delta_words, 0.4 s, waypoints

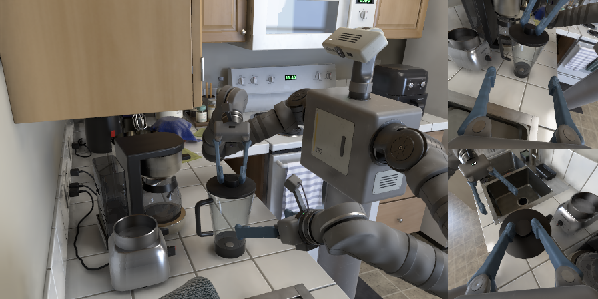R 24 420 869, -1 61 -79, -100 0 1, 38. L 101 469 722, -44 46 77, 87 0 50, 124. Camera 1559, 0 37 93, 100 -1 0

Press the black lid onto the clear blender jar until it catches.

R down 29 tipaway 0 close 10 L right 0 tipaway 0
